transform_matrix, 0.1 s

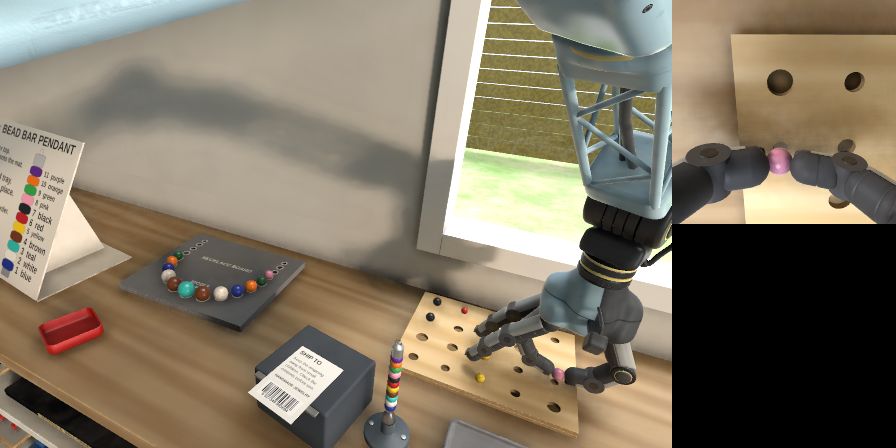R 825 -373 27, 1 6 -100, 0 100 6, 12, tips 0 -22 158, 30 113 166, 0 14 160, -30 113 166. Camera 277 -290 480, 79 42 -44, 48 -88 3
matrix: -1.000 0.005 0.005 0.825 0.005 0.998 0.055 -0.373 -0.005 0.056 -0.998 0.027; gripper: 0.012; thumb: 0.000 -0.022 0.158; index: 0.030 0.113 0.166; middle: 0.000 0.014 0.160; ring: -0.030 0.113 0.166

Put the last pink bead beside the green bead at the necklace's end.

matrix: -1.000 0.004 0.004 0.824 0.004 0.998 0.056 -0.373 -0.004 0.056 -0.998 0.043; gripper: 0.000; thumb: 0.000 -0.020 0.157; index: 0.030 0.111 0.168; middle: 0.000 0.011 0.158; ring: -0.030 0.111 0.168
